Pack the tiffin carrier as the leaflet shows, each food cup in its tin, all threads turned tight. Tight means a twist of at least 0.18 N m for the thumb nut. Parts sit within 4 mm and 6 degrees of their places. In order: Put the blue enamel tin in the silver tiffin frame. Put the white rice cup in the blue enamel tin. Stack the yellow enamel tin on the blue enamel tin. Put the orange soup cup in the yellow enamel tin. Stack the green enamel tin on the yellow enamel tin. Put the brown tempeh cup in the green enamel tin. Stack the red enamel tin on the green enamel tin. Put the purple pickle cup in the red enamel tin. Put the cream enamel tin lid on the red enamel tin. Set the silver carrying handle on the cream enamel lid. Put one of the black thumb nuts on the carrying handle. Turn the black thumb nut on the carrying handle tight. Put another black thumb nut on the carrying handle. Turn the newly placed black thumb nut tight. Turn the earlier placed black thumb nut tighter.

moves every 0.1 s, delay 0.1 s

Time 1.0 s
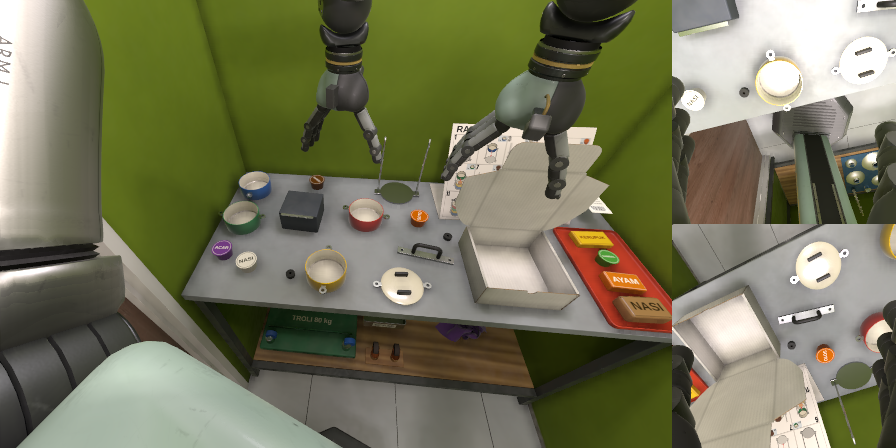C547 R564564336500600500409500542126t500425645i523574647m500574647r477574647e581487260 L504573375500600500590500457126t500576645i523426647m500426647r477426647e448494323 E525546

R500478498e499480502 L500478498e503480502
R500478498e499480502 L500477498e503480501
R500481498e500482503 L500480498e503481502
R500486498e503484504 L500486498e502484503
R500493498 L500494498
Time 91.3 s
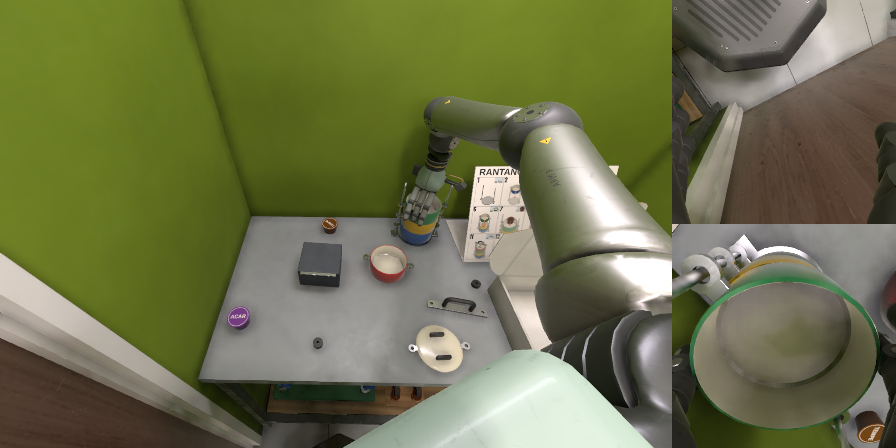C546 R569646411498600497445497417122t500429646i523587640m500569647r477591637e575549342 L445696234509597480447487416126t500576645i523426647m500426647r477426647e461622160 E476546

Ri500513491r500511492
Rt500497499i500507494r500506495
hold
R500495499t500498500
R499487498r500502498
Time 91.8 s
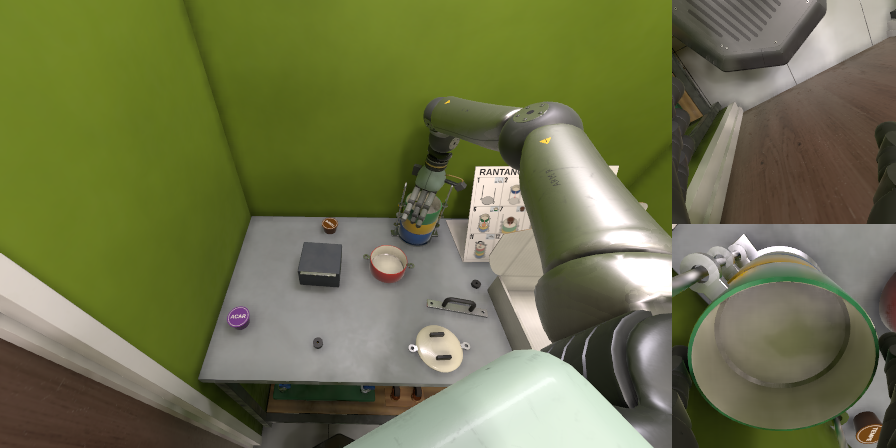C546 R570646411498600497445497416126t500425645i523602630m500574647r477600631e575549342 L445696234509597480447487416126t500576645i523426647m500426647r477426647e461622160 E476546

R498476495500501500500t500504500i500501499m500496500r500502498
R496464490501503500500t500509500m500493500
R493456483501507500500t500511500m500490500
R490456475501510499500t500511500m500490500
R488458471500512499500t500509500m500489500
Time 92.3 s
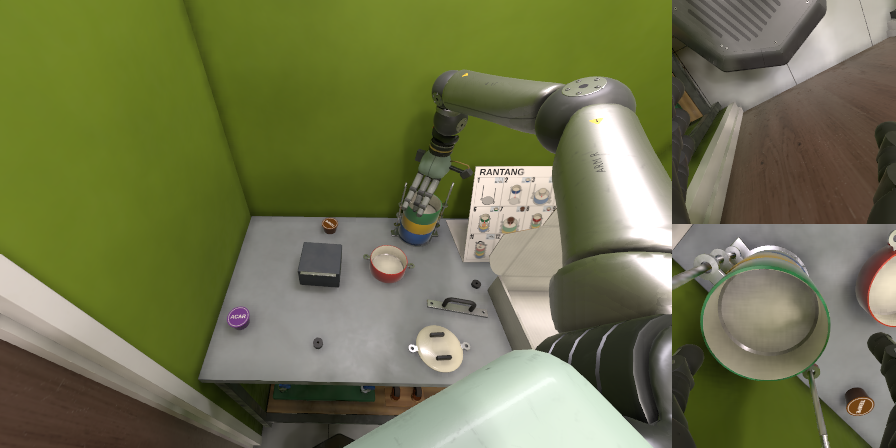C546 R567627405499600499438499422111t500435645i523602629m500564647r477600632e586538336 L445696234509597480447487416126t500576645i523426647m500426647r477426647e461622160 E476546

R488460471500512499500t500507500m500490500e521477485
R489467476500510499500t500506499m500490499e514478487
R492477483500506499500t500506499m500490499e507484491
R496487489500504500500t500506500m500489500e503490495
R498494495t500507500m500495500
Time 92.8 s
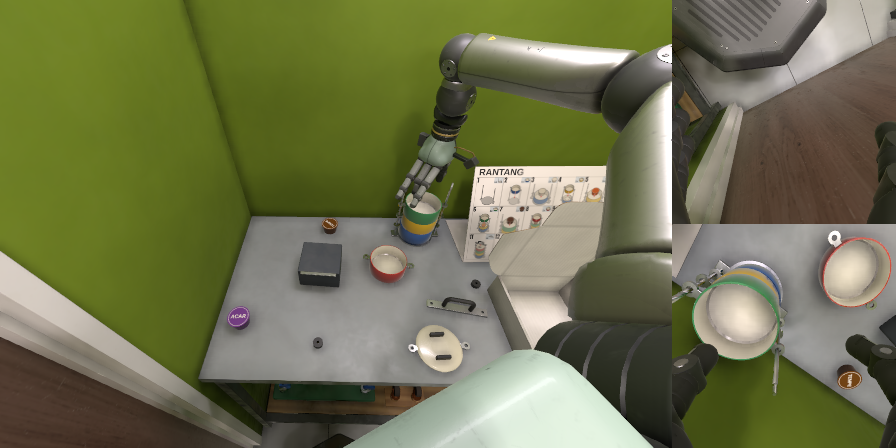C546 R562612395500600501426501432086t500445645i523602629m500548646r477600632e595528330 L445696234509597480447488416126t500576645i523426647m500426647r477426647e461622160 E476546

Rt500508500m500495500
Rt500509500m500497500
Rt500499500m500496500
Rt500503500i500498502m500488499r500501499
Rt500499500i500500501m500499500r500503497 B500500504
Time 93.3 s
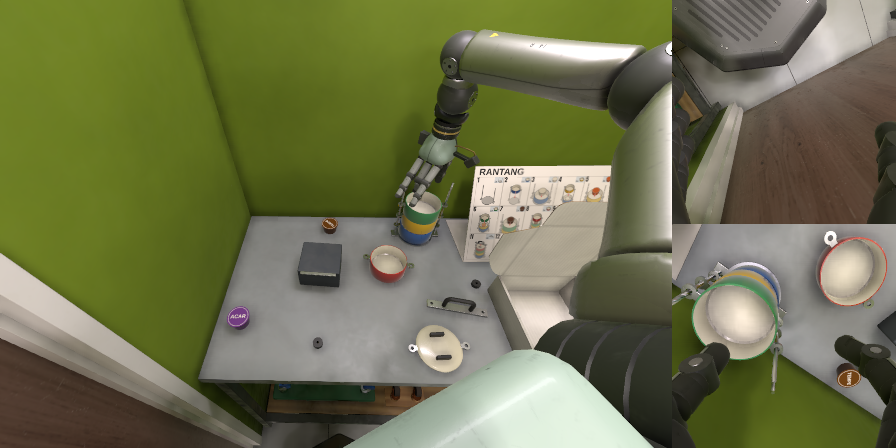C546 R562612395500600500426500433073t500450645i523602629m500541646r477599632e595528330 L445696234509597480447487416126t500576645i523426647m500426647r477426647e461622160 E476546

Rt500504499m500502500 B498498516
Rt500501500m500503501 B496496533
Rt500504500m500503500r500503498 B495494549
B494493560
Rr500504496 B494492566
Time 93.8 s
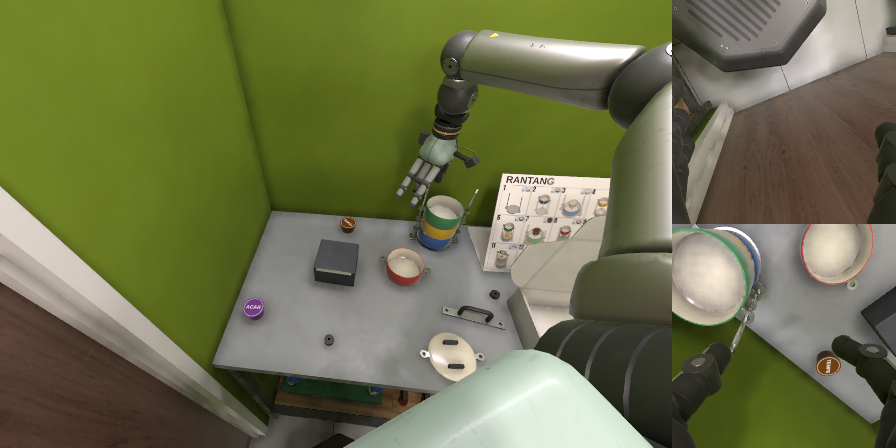C546 R562612395500600500426500433071t500454645i523602629m500542647r477600631e595528330 L445696234509597480447487416126t500576645i523426647m500426647r477426647e461622160 E476546

Rr500502498 B494492566
B494493561
B495494553
B496496539
B498498522
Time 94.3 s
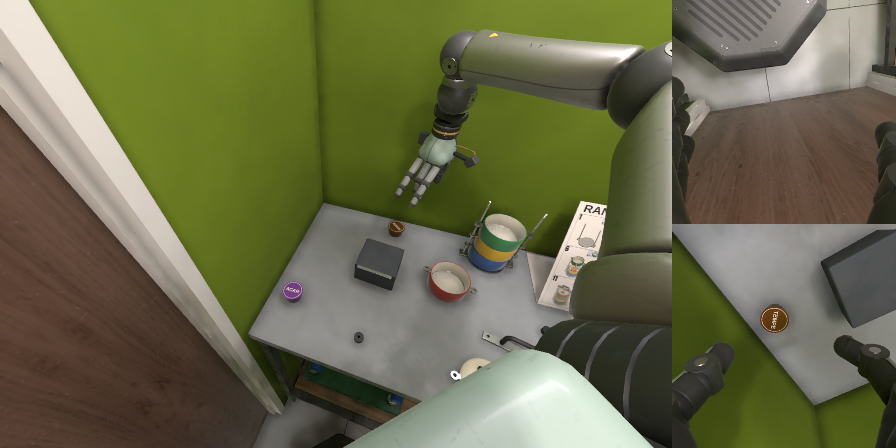C546 R562612395500600500426500433070t500455645i523602629m500543646r477602629e594528330 L445696234509597480447488416126t500576645i523426647m500426647r477426647e461622160 E476546

hold
hold
hold
hold
hold
R499505501500501500500
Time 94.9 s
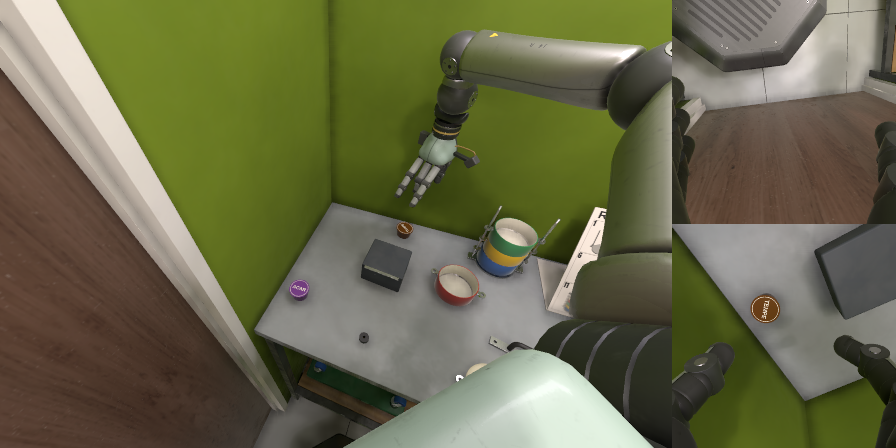C546 R562612395500600500426500433070t500455645i523602629m500543646r477602629e595528330 L445696234509597480447487416126t500576645i523426647m500426647r477426647e461622160 E476546

R498514504500503500500
R496527508500506500500
R496537512500508501500
R495544515499509501500
R495546515499509501500
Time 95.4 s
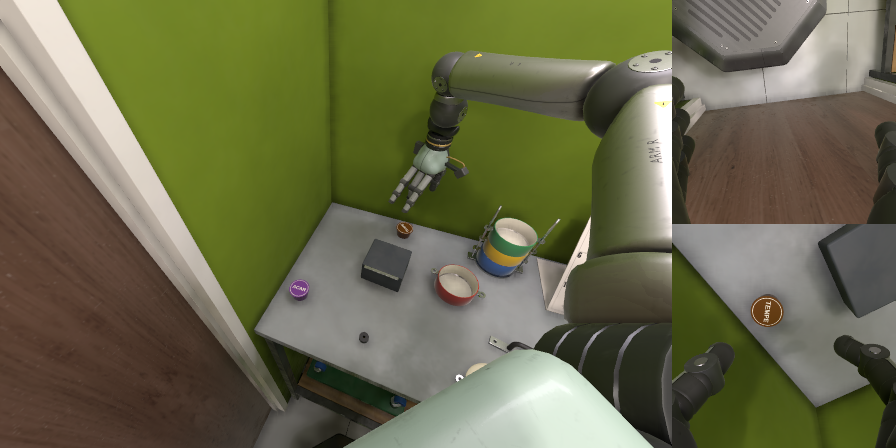C546 R561626400499600499420499440070t500455645i523602629m500543646r477602629e588536335 L445696234509597480447487416126t500576645i523426647m500426647r477426647e461622160 E476546

R495547515500509501500
R495545516501509501500
R495544515500509501500
R495540513500508501500
R496530510501506501500
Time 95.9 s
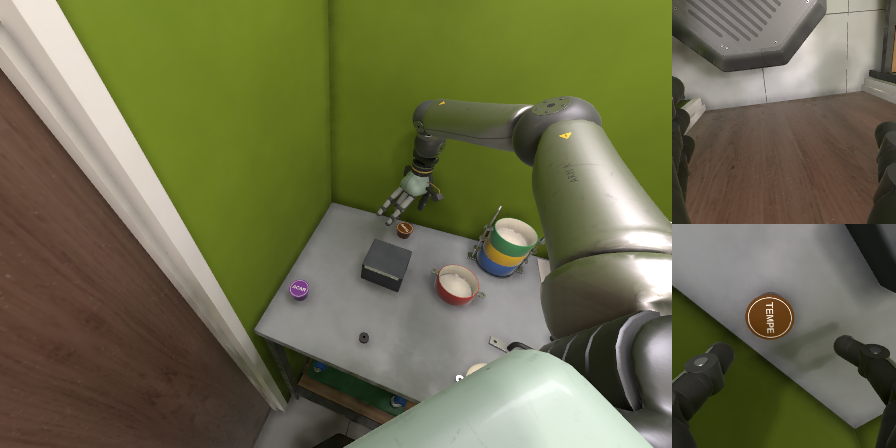C546 R558651408497600498411496455070t500455645i523602629m500543646r477602629e574552342 L445696234509597480447487416126t500576645i523426647m500426647r477426647e461622160 E476546

R497519506501504501500
R499507502
R500501499
hold
hold
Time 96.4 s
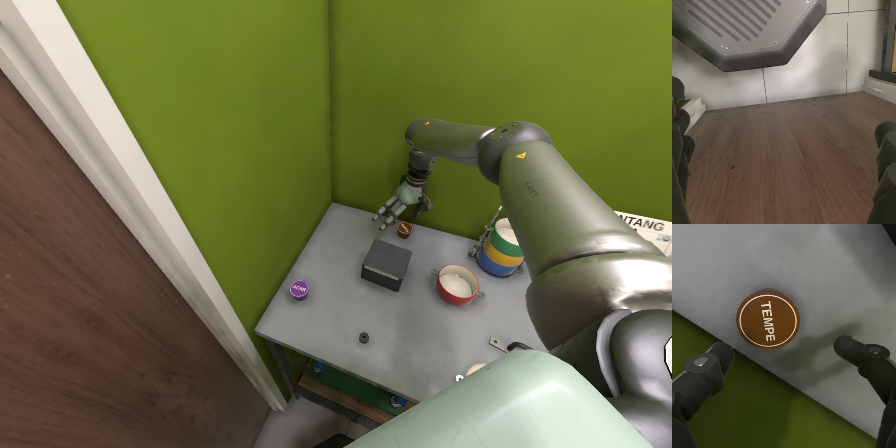C546 R557659411496600498409496459070t500455645i523602629m500543646r477602629e570557343 L445696234509597480447487416126t500576645i523426647m500426647r477426647e461622160 E476546

R504503500500501499500t500501500m500498500
R508509501t500503500m500496500r500499501
R507517501t500506500i500496504m500491500r500494505
R504522500t500501500i500500499m500499500r500501500
R502520499i500501499m500502500
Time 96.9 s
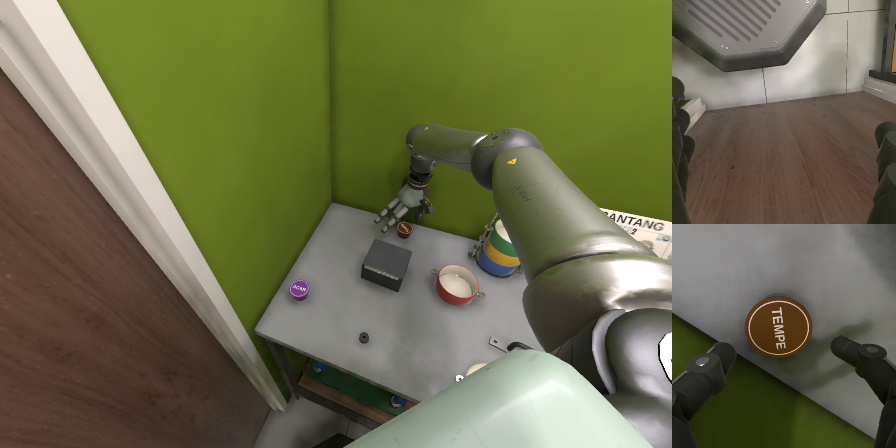C546 R560665412497600498408496460062t500458645i523601631m500538646r477600631e566563343 L445696234509597480447487416126t500576645i523426647m500426647r477426647e461622160 E476546

R500513499
R500505498
hold
hold
Rt500502500m500498500
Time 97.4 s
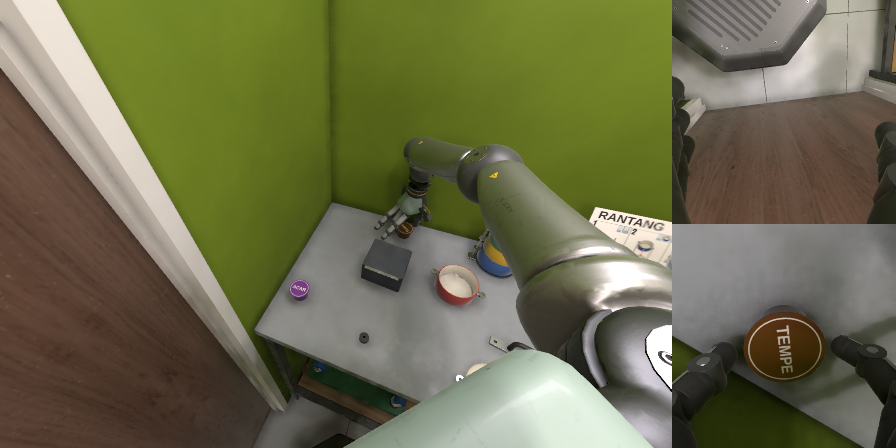C546 R561670412497600498408496460066t500457645i523603629m500541646r477602629e564566343 L445696234509597480447487416126t500576645i523426647m500426647r477426647e461622160 E476546

Rt500505500m500495500
Rt500508500
Rt500505500m500495500
Rt500505500m500495500
Rt500505500m500495500
Rt500503499i500499501r500499501
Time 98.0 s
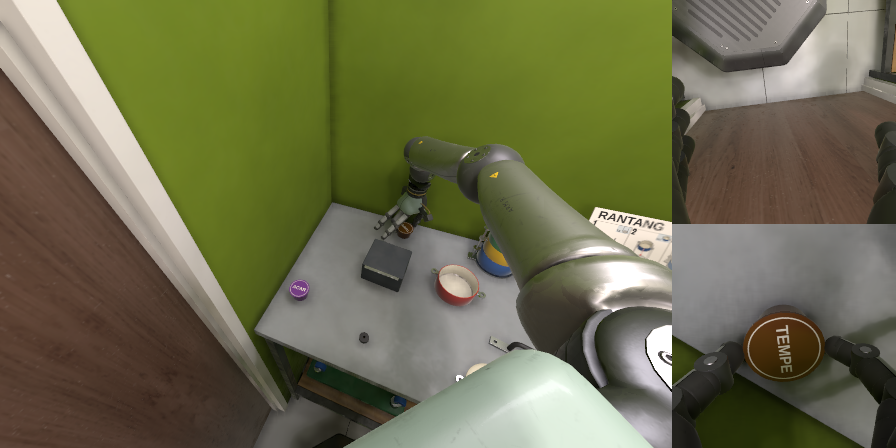C546 R560670412497600498408496460055t500463645i523603629m500536647r477602629e564566343 L445696234509597480447487416126t500576645i523426647m500426647r477426647e461622160 E476546

Rt500506499i500494505m500492499r500495504
Rr500494505
Rt500506499i500494505m500490498r500494505
Ri500494505r500494505
Ri500494505r500494505
Ri500493505m500491499r500493505
